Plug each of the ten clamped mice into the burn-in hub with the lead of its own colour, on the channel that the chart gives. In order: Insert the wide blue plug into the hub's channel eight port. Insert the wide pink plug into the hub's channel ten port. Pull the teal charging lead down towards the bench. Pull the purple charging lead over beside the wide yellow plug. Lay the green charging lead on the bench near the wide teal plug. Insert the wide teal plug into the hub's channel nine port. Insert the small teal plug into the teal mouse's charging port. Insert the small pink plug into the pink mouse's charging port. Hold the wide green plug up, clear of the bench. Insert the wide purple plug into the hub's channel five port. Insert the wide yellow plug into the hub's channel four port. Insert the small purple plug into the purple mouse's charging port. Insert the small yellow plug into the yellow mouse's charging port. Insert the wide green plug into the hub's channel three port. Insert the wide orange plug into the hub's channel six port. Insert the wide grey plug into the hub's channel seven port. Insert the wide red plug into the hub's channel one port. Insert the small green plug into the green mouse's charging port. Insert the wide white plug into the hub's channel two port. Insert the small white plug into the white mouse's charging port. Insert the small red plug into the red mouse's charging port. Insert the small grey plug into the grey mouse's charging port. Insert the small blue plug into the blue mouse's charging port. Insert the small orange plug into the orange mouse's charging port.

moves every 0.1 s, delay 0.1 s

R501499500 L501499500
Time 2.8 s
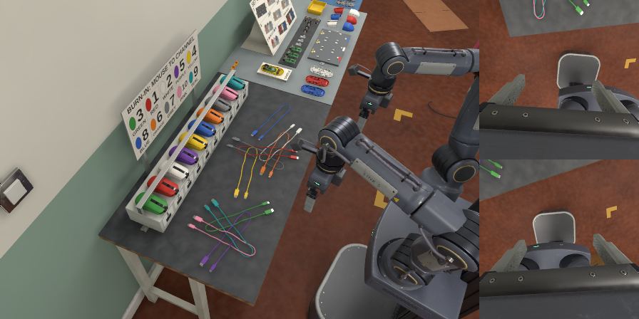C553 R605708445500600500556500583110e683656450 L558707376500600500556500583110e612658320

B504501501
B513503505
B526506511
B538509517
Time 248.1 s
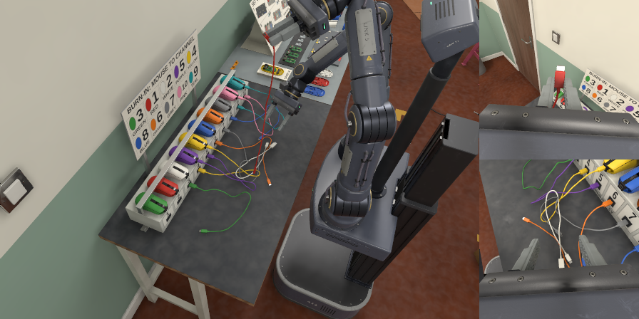C553 R539763491451571449427500569064e621665526 L520628431414539466464500593015e581653390

L493538473502502494500
L493539472502502494500
L493539473502503494500
L493539473502503493500
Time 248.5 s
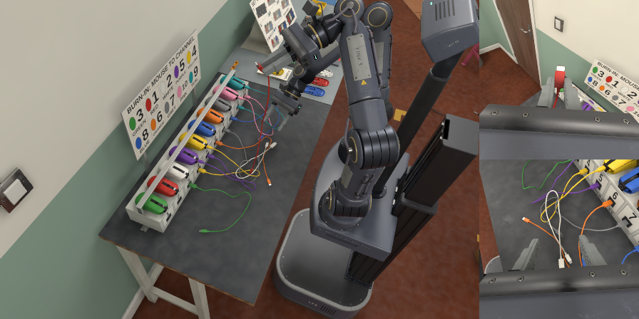C553 R539763491451571449427500569064e621665526 L517643421416546470466500594015e579656372

L494538473502502493500
L494538474502502494500
L495537476502501495500
L496535479502499495500
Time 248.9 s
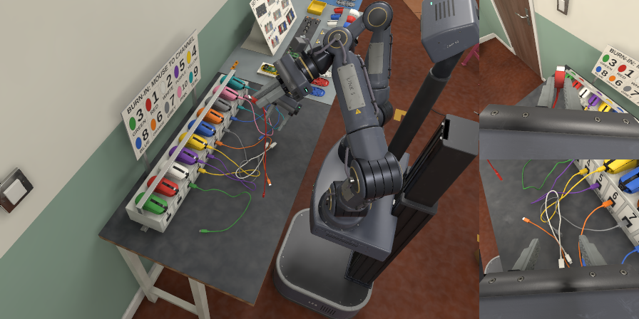C553 R539763491451571449427500569064e621665526 L514660410420553474470501595015e578661357

L497531484502497495500e498509484
L498528487501494496500
L497526484502490495500
L495527477503484494500
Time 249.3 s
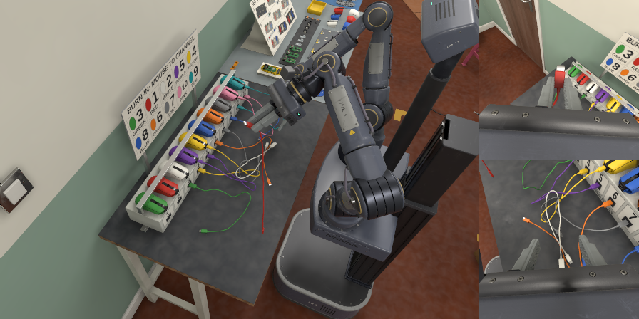C553 R539763491451571449427499569064e621665526 L512673403424559473466500594015e578665349

L493530471505479492500
L490532467506475490500
L487536462508471489500
L484541458510469489500
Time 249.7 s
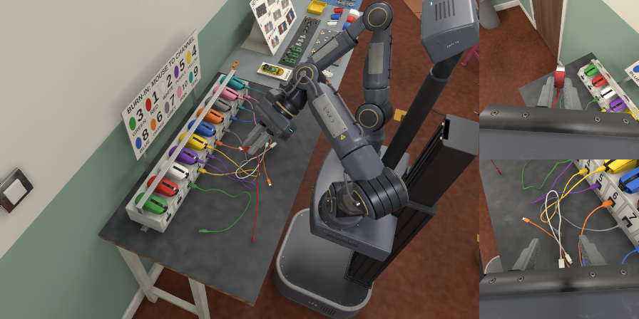C553 R539763491451571449427499569064e621665526 L509685392441568458442500581015e580664350

L482544460511476490500
L478546464513485490500
L474548472514500489500
L470550479515512488500
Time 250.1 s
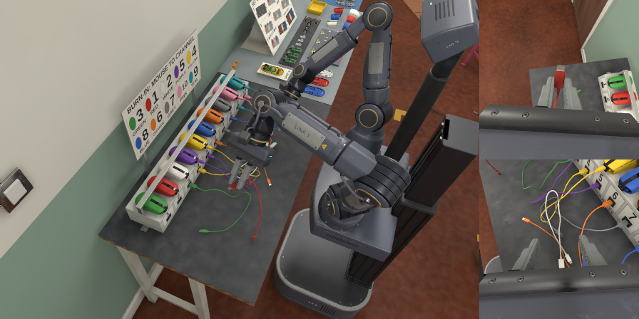C553 R539763491451571449427499569064e621665526 L501704376469583453417501556015e581661356

L468551485514521488500
L467551489513525489500
L467551496509532491500
L467548503505537495500
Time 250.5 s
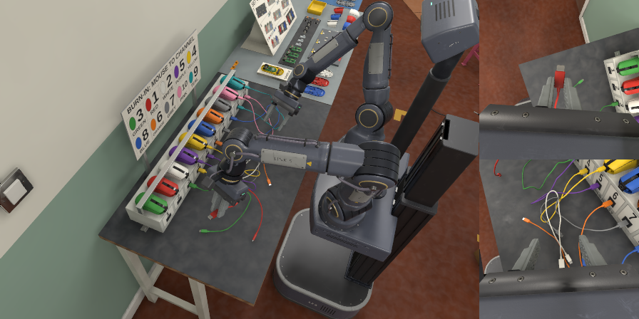C553 R539763491451571449427499569064e621665526 L488725369477595477432502574015e578658367

L469547509502541498500
L471546513501542500500
L472547518501541500500
L472549522500538500500
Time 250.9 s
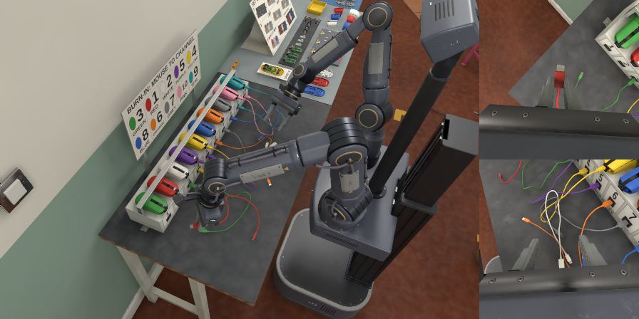C553 R539763491451571449427499569064e621665526 L475745371475597494479501598015e562658380

L473551528500531501500
L475550532500524501500
L478547534500518501500
L480545534500515501500e464526515
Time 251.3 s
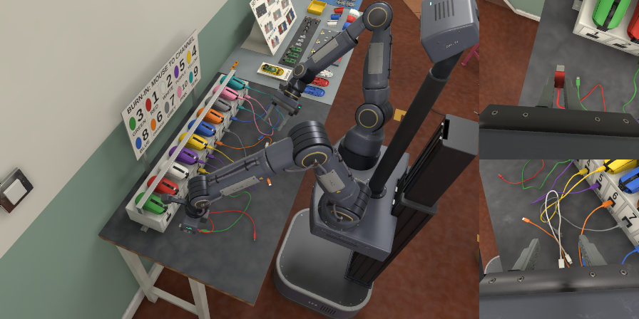C553 R539763491451571449427499569064e621665526 L464765380476597505521501598015e545667384

L484538529501511501500e470524514
L487531525501508500500e476521512
L490525520
L492523518500503501500
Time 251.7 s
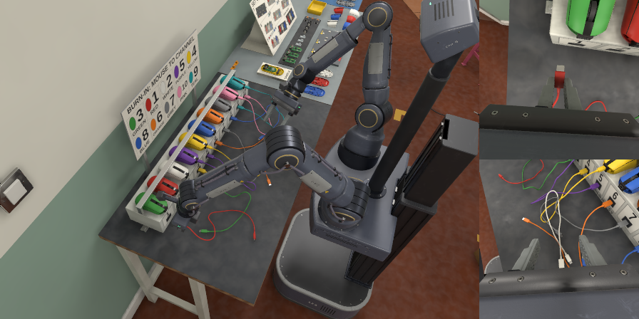C553 R539763491451571449427499569064e621665526 L457782391477597509536500593015e532676390

L493520515500503501500
L494517512
L497509507
L500503503500501500500
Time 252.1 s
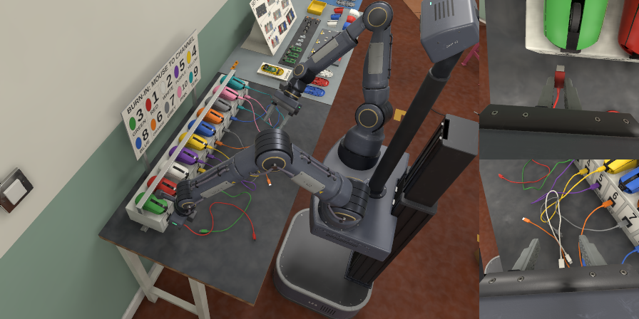C553 R539763491451571449427499569064e621665526 L453791397477597509539500592015e526682393

hold
hold
hold
hold
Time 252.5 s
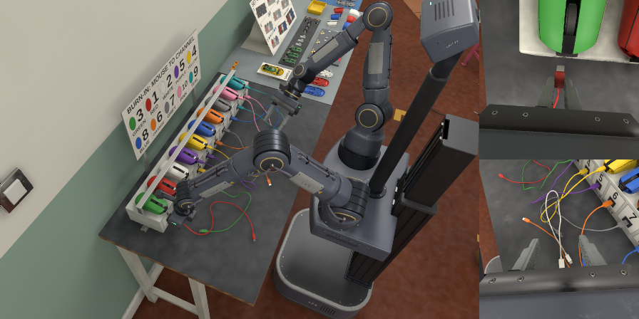C553 R539763491451571449427499569064e621665526 L453792398477597510540500592015e526683393

L501498501
hold
hold
hold
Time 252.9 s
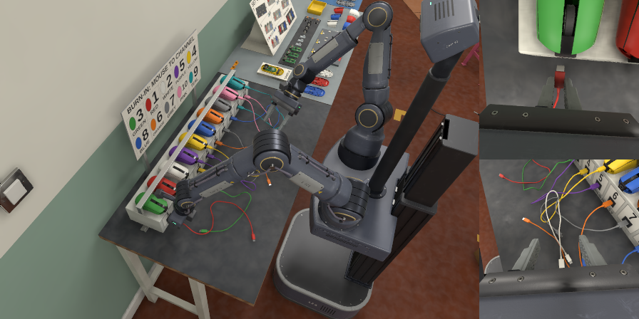C553 R539763491451571449427499569064e621665526 L453791398477597510540500592015e526683393

hold
L497499502
L495500504
L494500504501500501500
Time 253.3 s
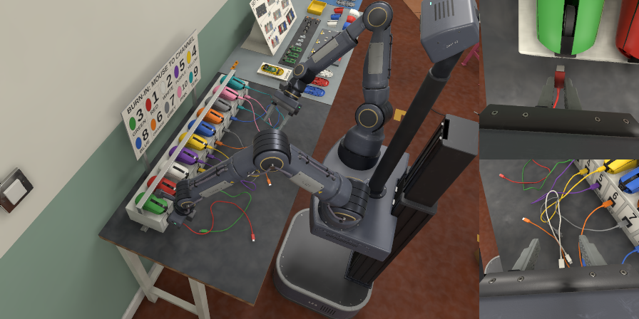C553 R539763491451571449427499569064e621665526 L453791398477597510540500592015e526683393

L495500503
L495499502
L496499502
L495499503
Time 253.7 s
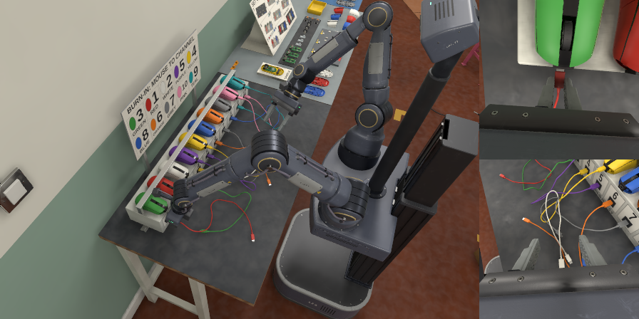C553 R539763491451571449427499569064e621665526 L450791400476597510540500592015e525684394

L494499503
L492499504
L492499504
L491499504
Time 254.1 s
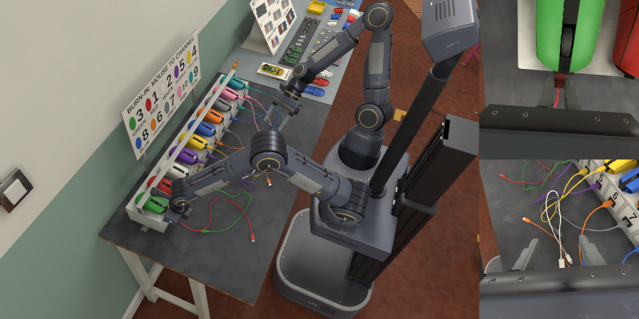C553 R539763491451571449427499569064e621665526 L449791400477597510540500592015e524686394

L493499503
hold
hold
L498500501
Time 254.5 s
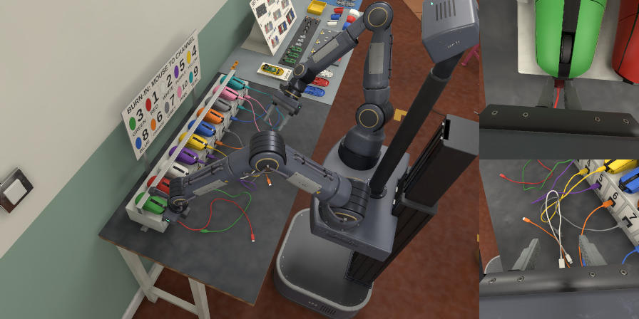C553 R539763491451571449427499569064e621665526 L448791400478597510540500592015e523687395

L501500500
L502500500
hold
L502499500500500500500
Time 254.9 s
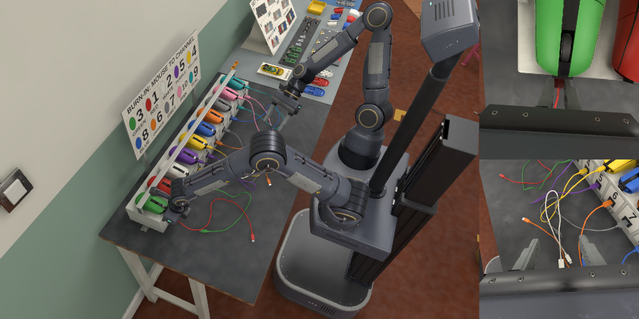C553 R539764491451571449427500569064e621665526 L448791400476597510540500592015e524686394

hold
R501499500500499500462 L502499500500500500511
hold
hold
hold
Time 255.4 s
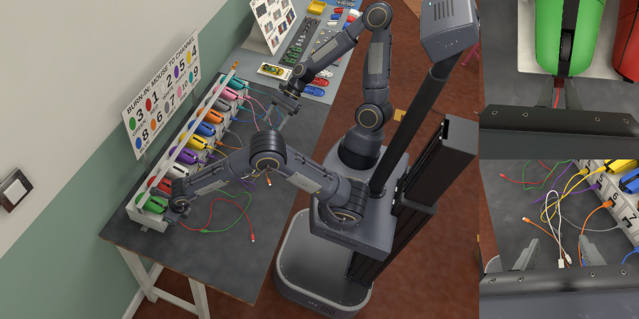C553 R539763491451571448427500568059e621665526 L448792400476597510539500592025e524685394

hold
hold
R502499502500501499500 L501498499
R507497510502503498500 L508490497
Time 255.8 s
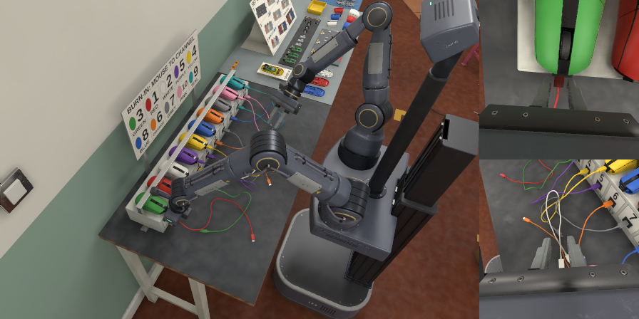C553 R539763491452571448427500568026e621665526 L449791400476597510539500592026e524685394

R513494520504505496500 L517480493500498499500
R520490534506508494500 L534473489500491499500
R525487545508510491500 L548476486499483499496
R529485552509512489500 L558486487499475498500
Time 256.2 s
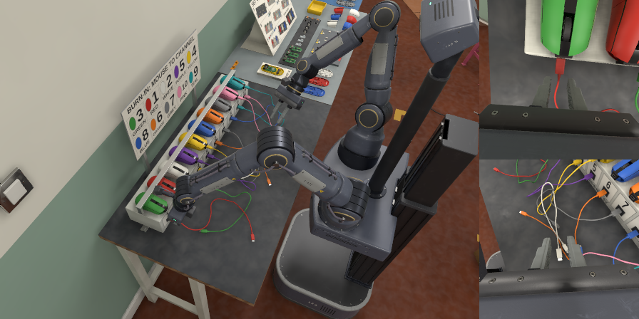C553 R543761498452576455432500573026e627662521 L455785398476597509535500594026e530678393

R531485554509513488500 L558497488499472497500
R530486555509513487500 L543508491500478497500
R530486554508513487500 L526512494500487498500
R530485555507513486500 L512510496500494499500
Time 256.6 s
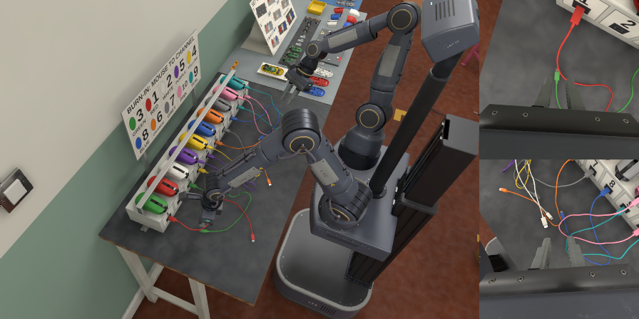C553 R555755520459587473445500584026e638659513 L477782394477597501502500600022e543668397

R531485555507513486500 L505504499
R531485555507513486500
R530485553506512486500
R529486551505512486500
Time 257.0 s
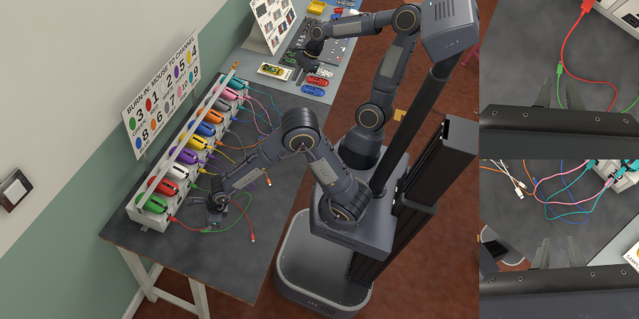C553 R567749543473596489462500592026e641658511 L480785393478598499497500600022e543668398

R527487548504511487500
R521490536502509490500
R514493525502506493500
R508496513501503496500
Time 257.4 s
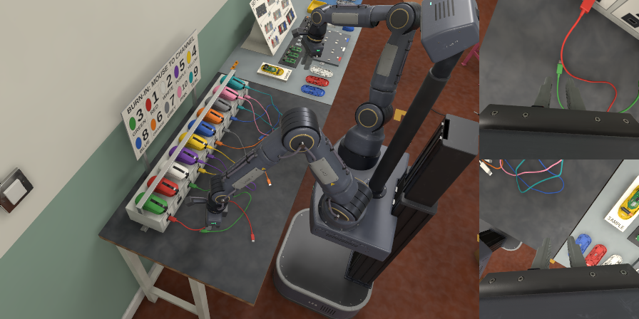C553 R577744562488599497476501597026e638659514 L480785393478598499497500600022e543668398

hold
hold
hold
L504508499500503501494
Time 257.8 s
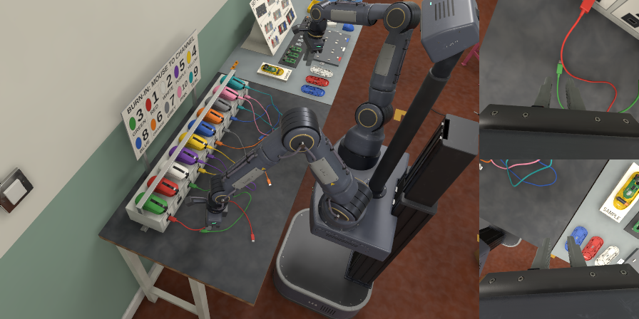C553 R579743565492600498479501598026e637659515 L480785393478598499497500600022e543668398

L506517499500506501500
L504524499500505501500
L500524499500503501500
L497522500
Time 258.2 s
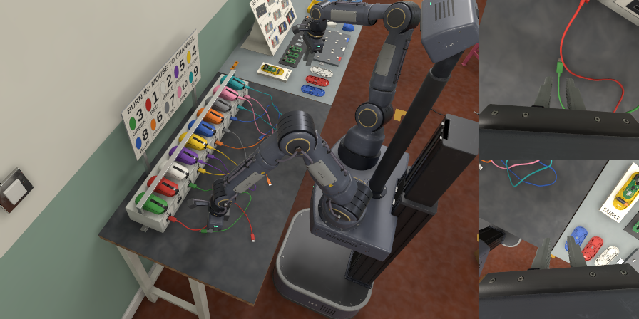C553 R579743565492600498479500598026e637659515 L481791393477597501503500600022e540670396

L496518500
L493511500
L491504500
L493499500
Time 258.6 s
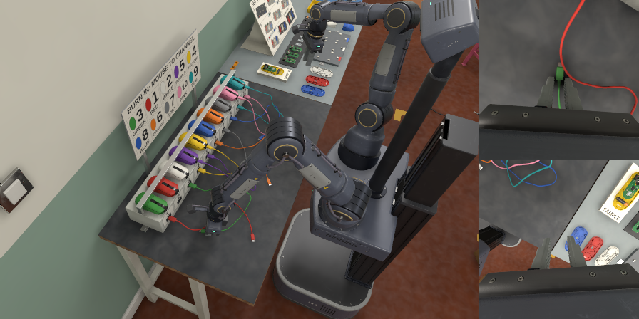C553 R578743565492600498479500598026e637659515 L479799393477597501504500600016e533675396

hold
hold
L501499499500500500484
hold
hold
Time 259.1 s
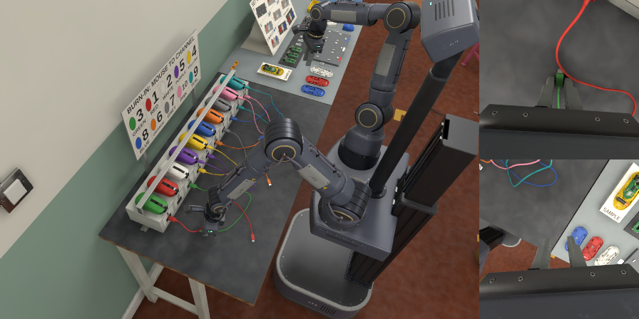C553 R579743565492600498479500598026e637659515 L477799393477597501504500600016e533676396

hold
L501500500
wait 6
L501500499
hold
hold
L503491499
L504479499
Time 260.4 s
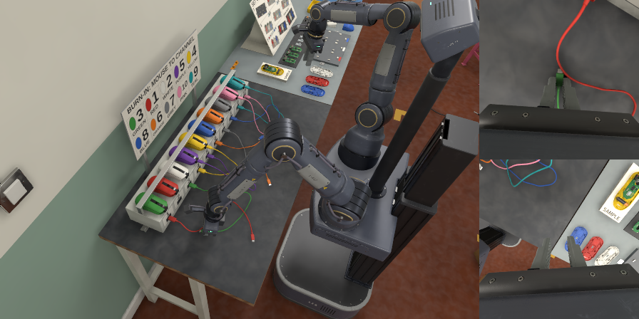C553 R578743565492600498479500598026e637659515 L477799393477597501504500600011e533676396

L500464501
L492456503500502500500e523482503
L474461506500510501500e509493500
L458471510500517501500
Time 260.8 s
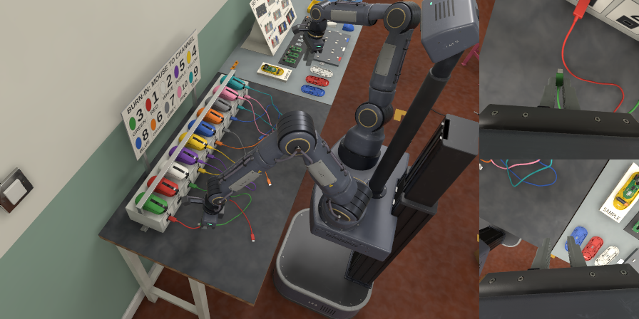C553 R579743565492600498479500598026e637659515 L475784394477597501506500600011e540670396

L450483511500521500500
L453488511500520501500
L466493507501515501500
L477494505501510501500
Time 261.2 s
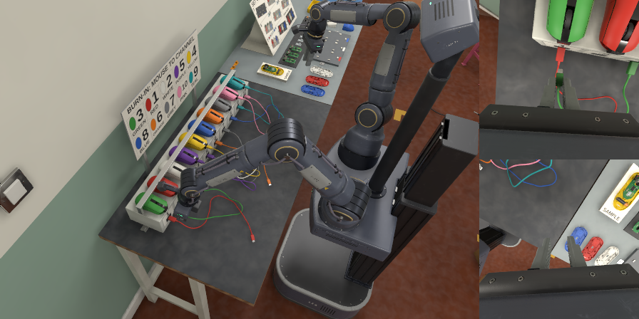C553 R578743565492600498479500598026e637659515 L456778398477597507533500594011e534674394

L488497502500506501500
L496498501500502501500
hold
hold
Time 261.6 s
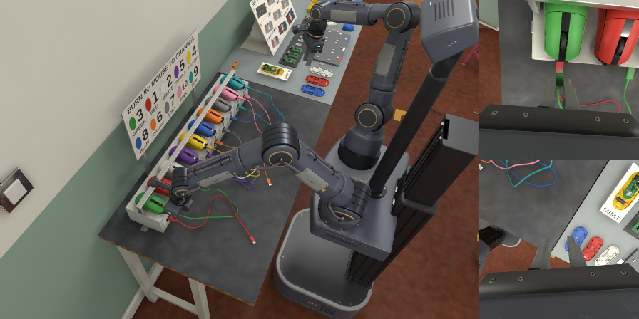C553 R578743565492600498479500598026e637659515 L452777399477597510540500592011e531677393

hold
L498499501
L495499503
L495499503
L495499502
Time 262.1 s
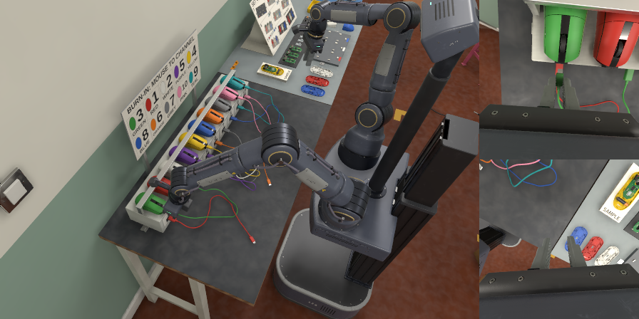C553 R579743565492600498479500598026e637659515 L451777400477597510539500592011e530678394

L496499501
L496499502
L495500502
L494500502
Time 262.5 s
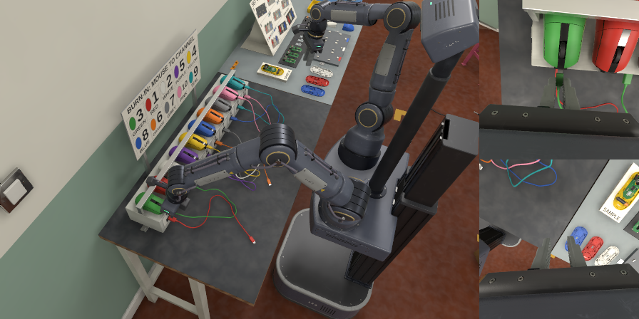C553 R579743565492600498479500598026e637659515 L449776400478597509539500592011e529679394

L493500503
L493500503
L493500503
L494500503501500502500
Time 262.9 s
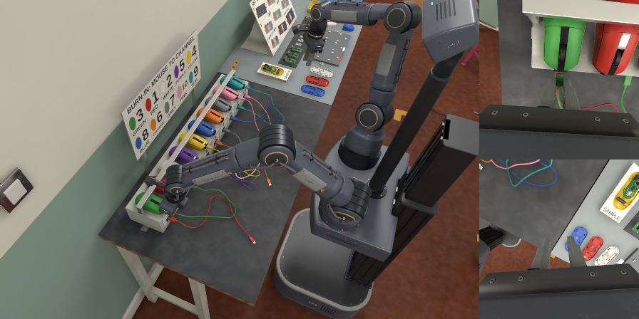C553 R579743565492600498479500598026e637659515 L448776401478597509539500592011e528680395

hold
hold
L499500501
L502500499
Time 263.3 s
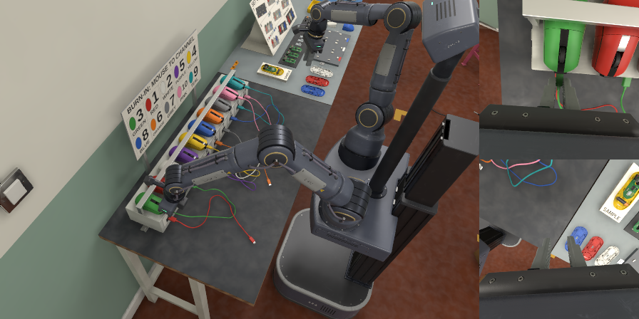C553 R579743565492600498479500598026e637659515 L447776401479597509539500592011e528681395

L503500499
hold
hold
L503500500500500499511
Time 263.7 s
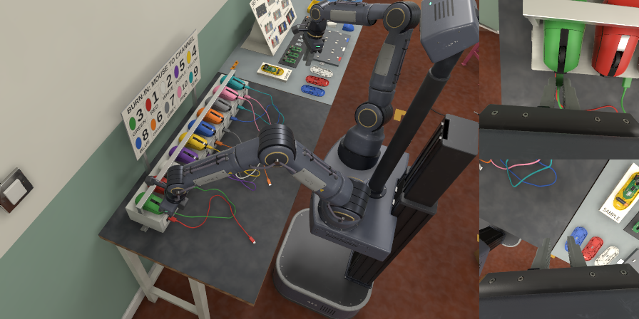C553 R578743565492600498479500598026e637659515 L447777401476597510539500592011e529679394

hold
hold
hold
L502497499
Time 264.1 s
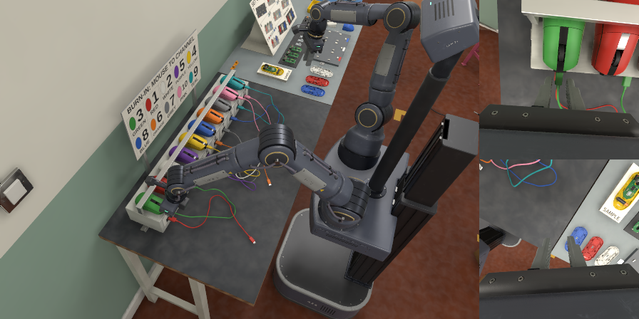C553 R579743565492600498479500598026e637659515 L448777401477597510539500592022e529679394

L507490497
L515482496500502500500
L527475502500507500500
L538474511500512500504
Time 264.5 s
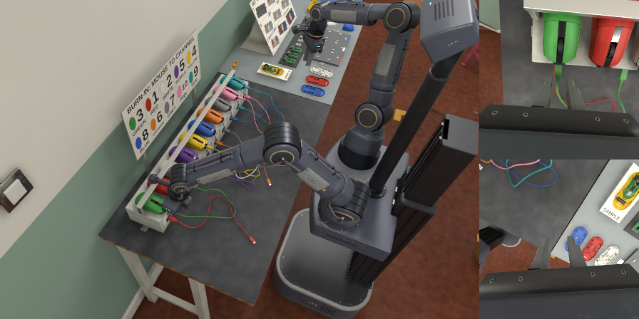C553 R578743565492600498479500598026e637659515 L452772400477597510541500591022e532676393

L543482527500519500500
L545492539500525500500
L544498545500528499500
L543499545500527499500
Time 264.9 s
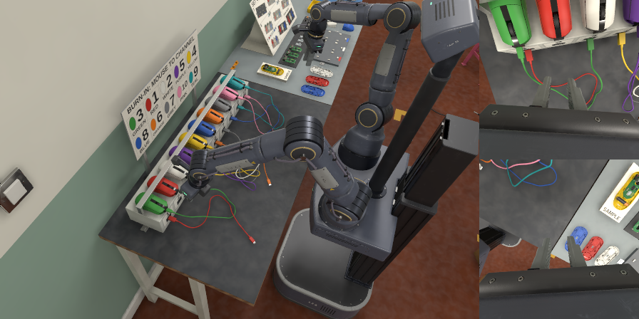C553 R579743565492600498479501598026e637659515 L469766412481597516565500576026e544667390

L543499545500527499500
L544500546500528499500
L543499545500528500500e509495508
L544499546500528500500
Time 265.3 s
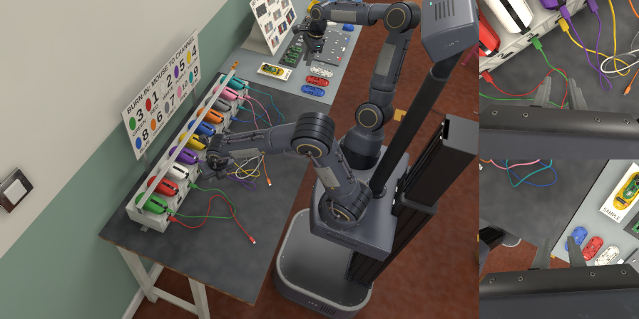C553 R579743565492600498479500598026e637659515 L486766431489597522589500545026e549664390

L545499546500528500500
L543500545499527499500
L543500546500528499500
L543499545500528500500
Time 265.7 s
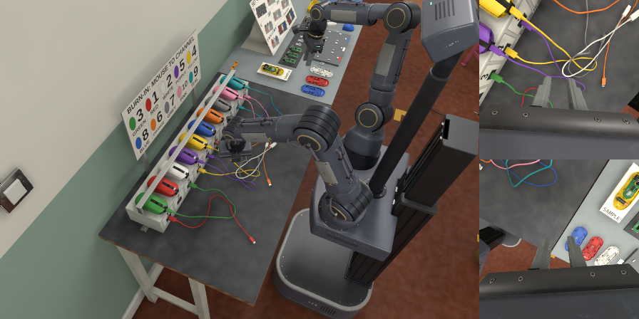C553 R579743565492600498479500598026e637659515 L503766451498597523600500507026e552662394

L544499544500528500500
L543499544500527500500
L543500546500527500500
L542500544500527500500
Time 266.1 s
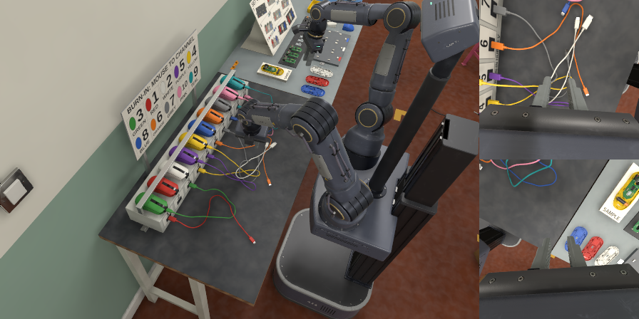C553 R579743565492600498479500598026e637659515 L521766469507597522595500468026e551663401

L541504542500526500500
L537509538500522500500e499510533
L529519529500515500500e498512532
L520527519500509500500e495513527
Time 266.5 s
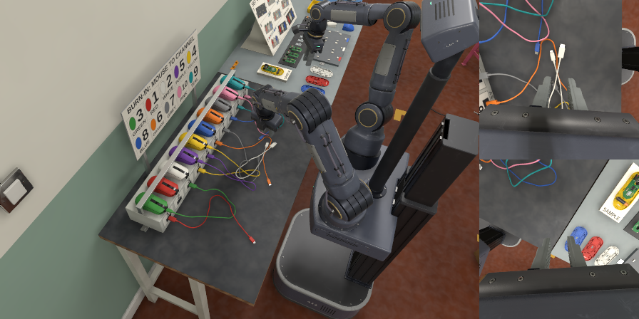C553 R579743566492600498479500598026e637659515 L536769487514598517579500438026e550667414

L512531510501504500500e493514521
L507528505e494512517
L506525503e495511515
L504520503e496509512
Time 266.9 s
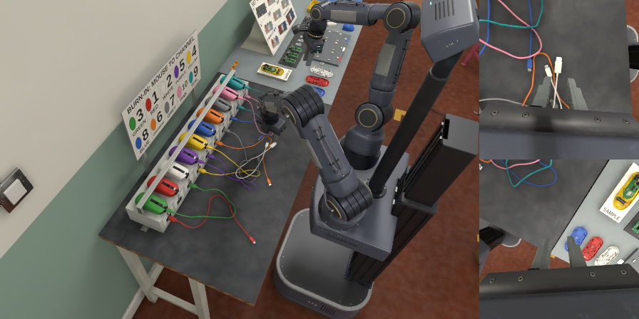C553 R579743565492600498479501598026e637659515 L541781491515597517575500434026e548672423

L503512501e497506508
Le499502503
hold
hold
hold
